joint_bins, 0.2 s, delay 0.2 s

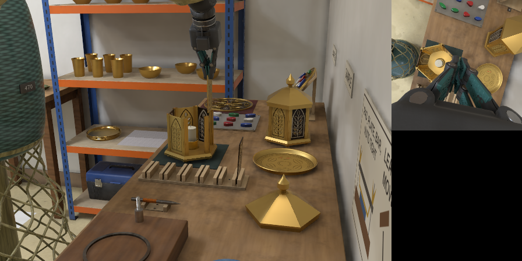R joints 118 12 71 93 -53 -57 -29, 687 231 274, -5 37 -93, 99 14 0, 2. Torso joints 627. Base. Camera 1130 -951 502, -37 88 -31, 93 38 -2

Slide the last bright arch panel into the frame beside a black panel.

127 127 126 129 127 131 128 0 128 128 128 128
